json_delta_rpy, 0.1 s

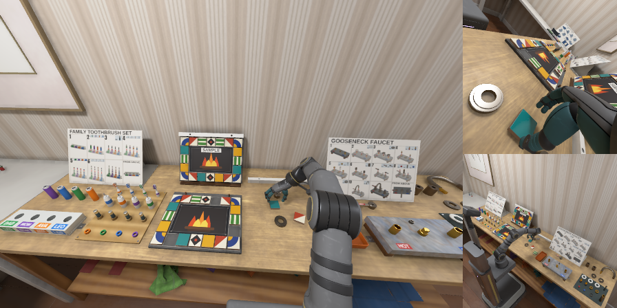R 516 -8 44, 0 2 -100, -5 100 2, 53, tips 13 6 105, 18 72 106, 4 72 105. Base. Camera 29 164 615, 83 6 -55, 7 -100 0

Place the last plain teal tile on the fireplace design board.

{"arm": {"position": {"x": 0.0, "y": -0.3, "z": -2.7}, "grip": 0.67}}
